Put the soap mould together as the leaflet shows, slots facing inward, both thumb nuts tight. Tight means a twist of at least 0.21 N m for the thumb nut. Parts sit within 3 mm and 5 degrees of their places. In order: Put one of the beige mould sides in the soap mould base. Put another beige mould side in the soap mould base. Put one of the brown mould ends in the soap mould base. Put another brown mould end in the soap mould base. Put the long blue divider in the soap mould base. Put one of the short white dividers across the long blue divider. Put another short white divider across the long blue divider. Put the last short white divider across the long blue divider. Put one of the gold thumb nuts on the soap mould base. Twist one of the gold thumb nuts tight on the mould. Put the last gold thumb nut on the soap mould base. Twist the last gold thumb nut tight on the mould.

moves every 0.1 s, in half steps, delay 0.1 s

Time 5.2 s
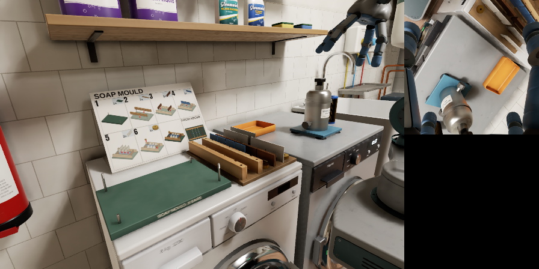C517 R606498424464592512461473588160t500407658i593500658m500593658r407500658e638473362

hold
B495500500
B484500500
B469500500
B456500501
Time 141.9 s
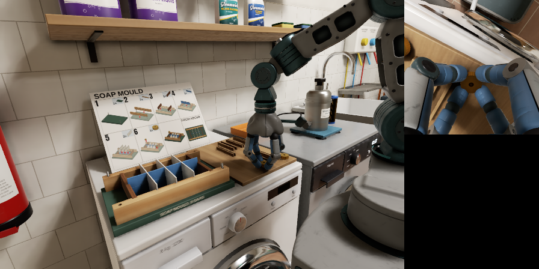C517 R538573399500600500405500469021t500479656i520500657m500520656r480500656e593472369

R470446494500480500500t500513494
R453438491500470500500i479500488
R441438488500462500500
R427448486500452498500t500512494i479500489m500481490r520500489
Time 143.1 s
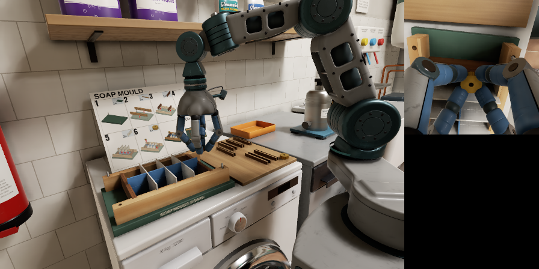C517 R483554388501600499502499400022t500479656i520500657m500520656r480500656e553478377

R380502475502418502500e391540495
R382500475502420502500e391540491
R384500475500424502500e393544493
R390500479500428502500e397542488
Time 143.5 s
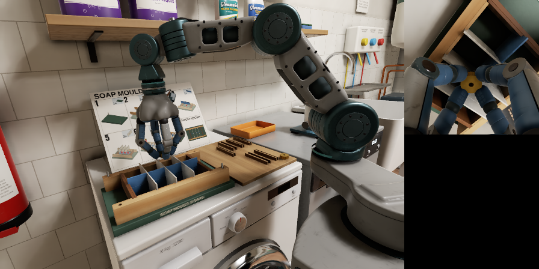C517 R461554384501600500553499415022t500479656i520500657m500520656r480500656e535485377

R399502482500430502500
R405502480500436502500e409552488
R415500483500444502500
R429500488500452502500
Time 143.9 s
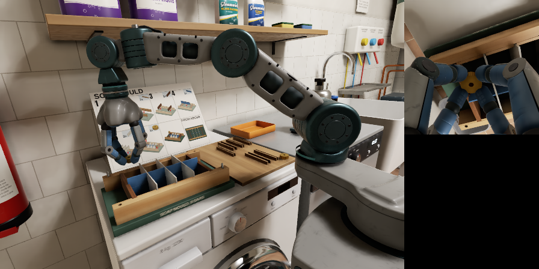C517 R437554379501600500589499455022t500479656i520500657m500520656r480500656e508497374

R439502488500460502500e437514488
R453506491500470502500e451512493
R468512496500480502500e466514496
R484512499500490502500
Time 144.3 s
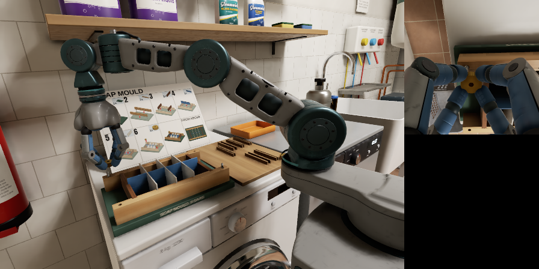C517 R428556377501600500597499477022t500479656i520500657m500520656r480500656e498499372

R494510500500496502500
hold
hold
R500500498
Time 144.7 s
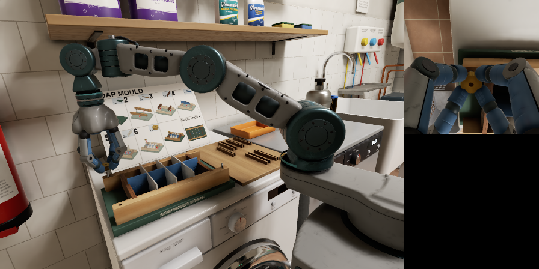C517 R426557377500600500598500480022t500479656i520500657m500520656r480500656e496502372

hold
hold
R502500500500492500500
R502502500500484500500
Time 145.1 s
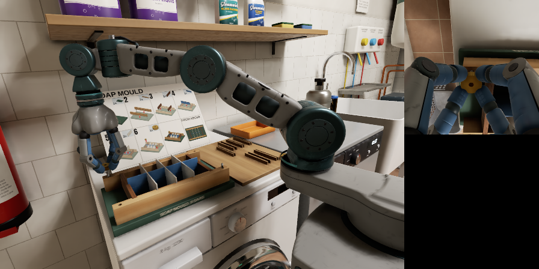C517 R426558377500600500598500482022t500479656i520500657m500520656r480500656e496502372

R502504502500486500500
R500508502
R500514500
R500518500
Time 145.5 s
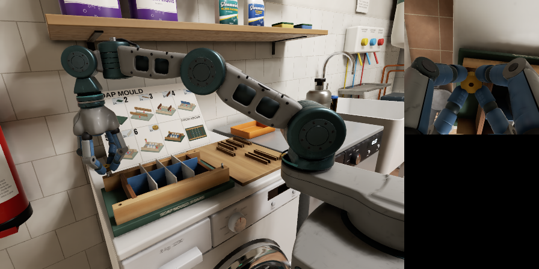C517 R426559377500600500599500488022t500479656i520500657m500520656r480500656e496503373

R500516500
R500512500
hold
hold
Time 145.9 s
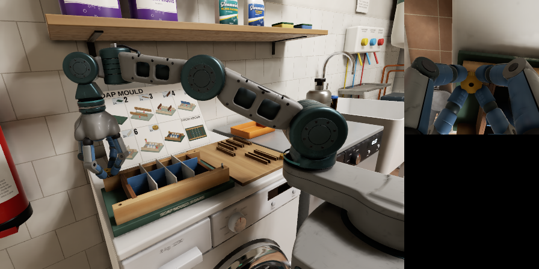C517 R426562377500600500599500488022t500479656i520500657m500520656r480500656e496506374

R500502500500524500500
R500502500500554500500i479499488r521499489
R500502500498584500500
R500502500500604500500
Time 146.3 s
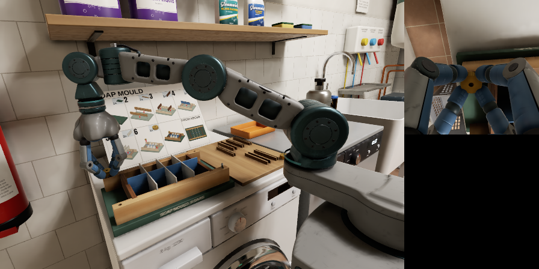C517 R426562377500600500589500454021t500479656i520500656m500520656r480500656e497505373

R500502500500614500500
R500502500500618500500e502500496
R500502500500618498500i478499488r521499488
R500502500500616498500t500513494i478499488r522499488
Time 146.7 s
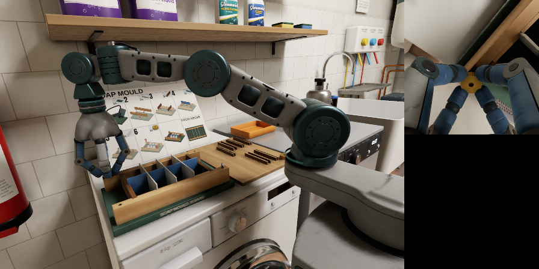C517 R426562377500600500523500403022t500479656i520500656m500520656r480500656e498504371

R502502500500618500500e501482490
R502502500500618500500e503472490
R502502500500616500500i478499488r522499488
R502502500500616498500i478499488r522499488
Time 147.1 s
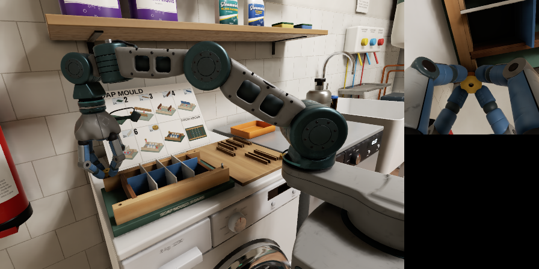C517 R426562377500600500449500414021t500479656i520500656m500520656r480500656e498500370

R502502500498618500500i478499488r521499488
R502502500500618500500i478499488r521499488
R502502500500616498500i478499488r521499488
R502502500498616498500i478499488r521499488
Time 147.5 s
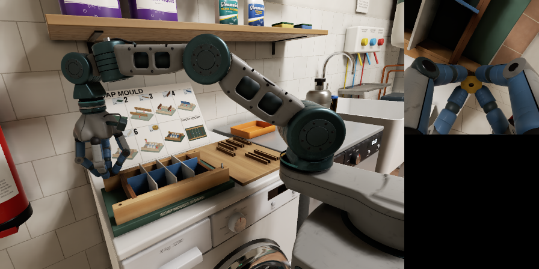C517 R426562377500600500400500495021t500479656i520500656m500520656r480500656e498497368

R502502500498616500500i478499488r522499488
R502502500500616500500i478499488r522499488
R502502500500618498500i478499488r521499488
R502502500500618500500i478499488r521499489
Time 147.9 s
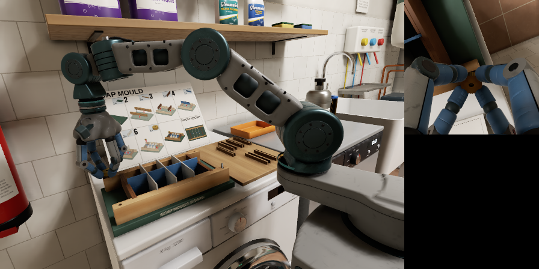C517 R426562377500600500432500573021t500479656i520500656m500520656r480500656e498494367

R502502498500616500500i478499488r521499488
R502502498500616500500i478499488r521499488e500498498
R502502498500616500500i478499488r521499489
R502502498500616500500i478499488r521499489
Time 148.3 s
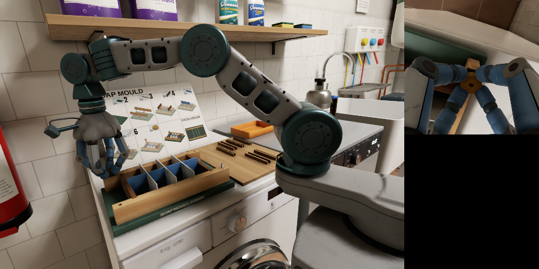C517 R426562377500600501501499600021t500479656i520500656m500520656r480500656e498493366

R502502498498616500500i478499488r521499489
R502502498498612500500i478499488r521499489
R502502498500592500500i478499488r521499489
R500502498500568498500i478498488r521498488
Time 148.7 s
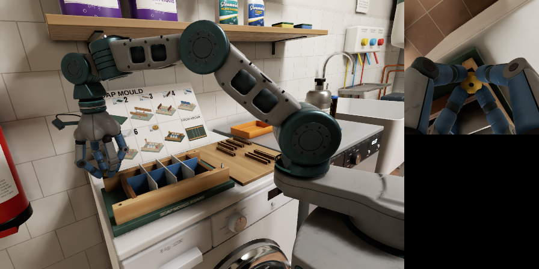C517 R426562377500600500579500561021t500479656i520500656m500520656r480500656e497492364

R500502500500536500500i478498488r521498488
Rt500512494i478498488r521498488
R500502500500500500500i478498488r521498489
Ri478498488r521498488
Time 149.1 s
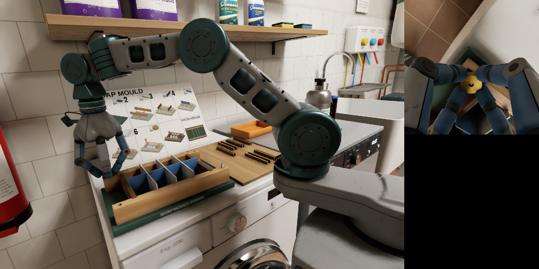C517 R426562377500600500588500547022t500479656i520500656m500520656r480500656e497492364

Ri478498488r522498489
Rt500509496i483499491m500485493r517499492
Rt500503499i494500498m500495498r506500498
Rt500499500i501500500m500501500r499500500
R500504498t500497500i503500500m500503500r497500500
Rt500496500i504500500m500504500r496500500
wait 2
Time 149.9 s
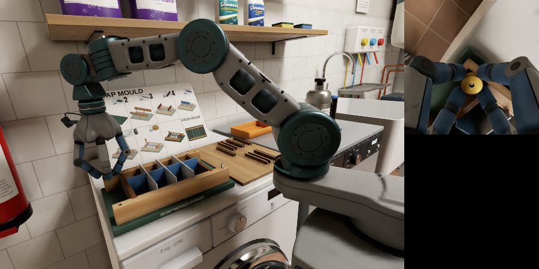C517 R426563377500600500588500547029t500475656i524500657m500523657r476500657e497492364

Ri502500500m500503500r498500500
R500496502500496500500t500499500i503500500m500503500r497500500
R500490502500476500500t500498500m500504500
R502484500500450500500t500498501r497500501
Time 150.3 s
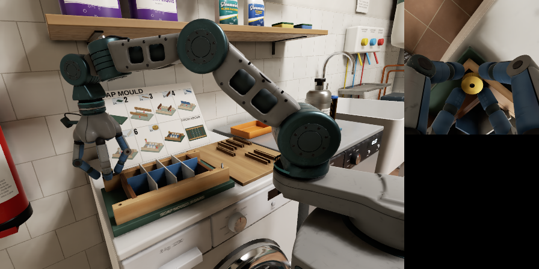C517 R426562377500600500588500548033t500474656i526500657m500526657r474500657e497492364

R502488500500420500500t500498501i502500501m500502501
R500494500500396500500
R500500500500386500500
R500502500500384500500
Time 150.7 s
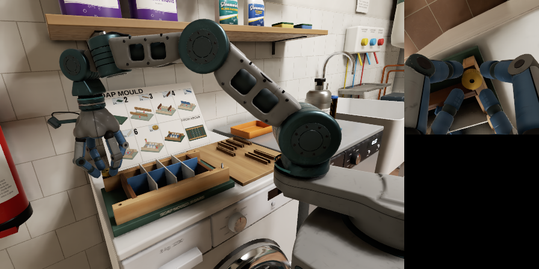C517 R426560377500600500539500592038t500472657i529500658m500529658r472500657e498492365

R500500500500382500500
R500500500500382500500
R500500500500384500500e501514510
R500500500500384500500
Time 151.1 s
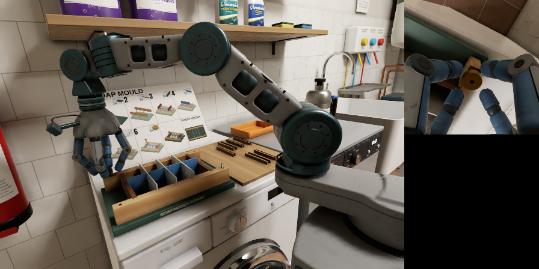C517 R426560377499600500455500589038t500472657i529500658m500529658r471500658e498494366

R500500502500384500500
R500500500500384500500
R500500500500382500500
R500500500500382500500
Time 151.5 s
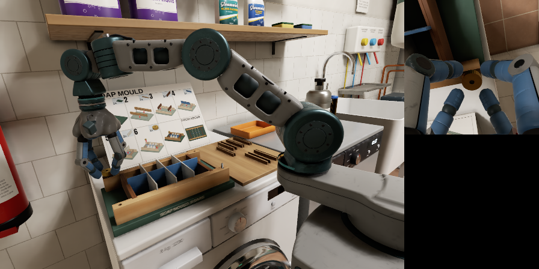C517 R426560377499600500406499533038t500472657i529500658m500529658r471500658e498495367

R500500500500384500500
R500500500500384500500
R500500500502384500500
R500500500502384500500
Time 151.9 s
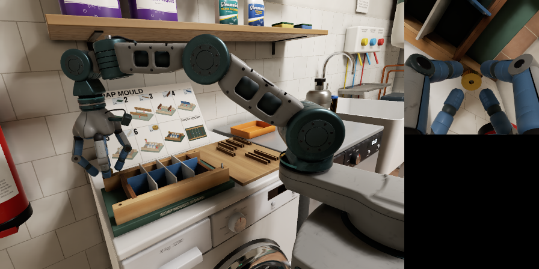C517 R426560377500600499420499440038t500472657i529500658m500529658r471500658e498499370

R502500500500384500500
R500500500500384500500
R500500500500384500500
R500502500500384500500
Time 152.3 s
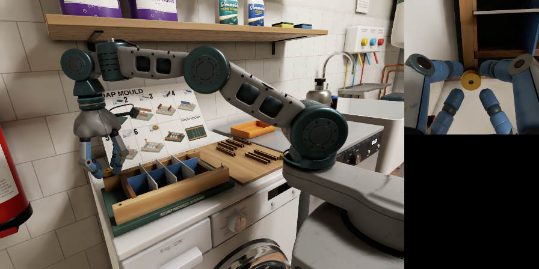C517 R426560377500600500484500401038t500472657i529500658m500529658r471500658e497503372

R502500500500384500500
R502500500500384500500
R500502500500384500500
R500506500500388498500
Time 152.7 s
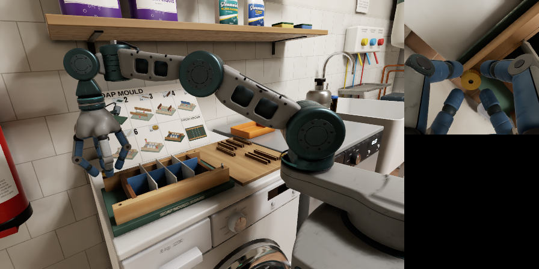C517 R426560377500600500566500425038t500472657i529500658m500529658r471500658e495504374

R500506500500410498500
R500504500498436500500
R500502500498466500500
R502502500500488500500
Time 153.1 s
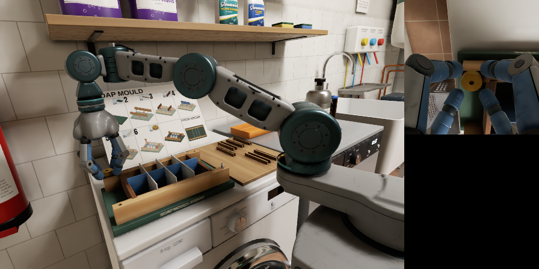C517 R426561377500600500599500486038t500472657i529500658m500529658r471500658e492505374

R500500500
hold
hold
Rt500505500i494500500m500494500r505500500
